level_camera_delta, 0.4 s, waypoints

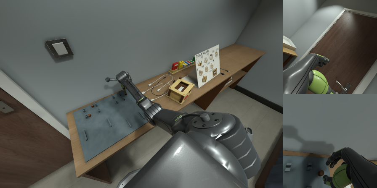R -132 561 608, 1 100 0, -4 0 100, 27, tips 15 26 124, 24 67 126, 7 68 125, -10 40 66, -21 39 59. L -485 245 -182, -24 0 97, 92 33 23, 96, tips 15 12 123, 21 -106 124, 4 -106 125, -13 -107 122, -28 -104 102. Base. Head -40 45. Camera 633, 0 71 70, 100 0 0

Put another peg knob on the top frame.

R502545500499499501501t500499500i500499500m500500500r500500500l500500500 L501499500500500500500 E500500
